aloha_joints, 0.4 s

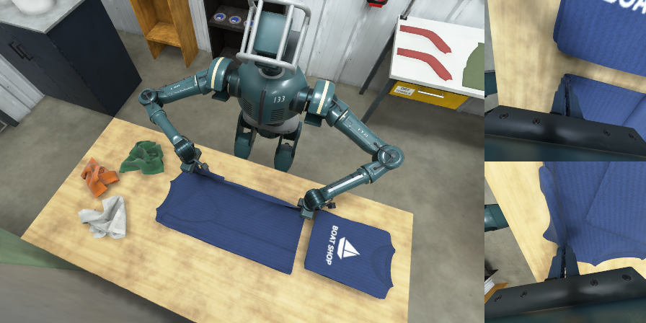R joints 73 59 -81 118 -96 92 -31, 376 -239 923, -9 0 -100, 100 0 -9, 4. L joints 77 65 -97 112 82 -78 -43, 382 297 859, -9 0 -100, 100 -1 -9, 5. Torso joints 410. Base. Camera 765 163 1936, -43 -18 -88, -34 94 -3
[1.348, 1.133, -1.698, 1.949, 1.425, -1.357, -0.744, 0.04, 1.279, 1.028, -1.412, 2.059, -1.671, 1.606, -0.546, 0.04, 0.410, 0.000, 0.000, 0.000]

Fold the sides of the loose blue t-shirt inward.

[1.353, 1.074, -1.690, 1.847, 1.495, -1.403, -0.799, 0.06, 1.317, 0.934, -1.457, 1.863, -1.624, 1.619, -0.642, 0.06, 0.409, 0.000, 0.000, 0.000]
